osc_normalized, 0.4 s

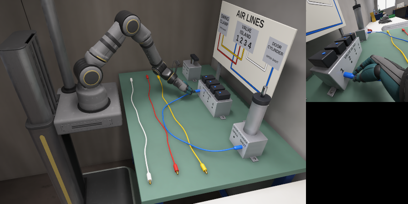R 570 56 46, 84 11 -53, 2 -98 -18, 0, tips 6 37 105, 14 49 107, 5 37 59. Base. Camera 154 -848 655, 17 80 -58, 98 -21 0

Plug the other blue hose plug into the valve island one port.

[-0.037, -0.004, 0.003, 0.000, 0.000, 0.000, 0.57, 0.005, -0.174, 0.008, -0.011, 0.148, 0.017, 0.000, 0.000, 0.022, 0.002, 0.000, 0.000]
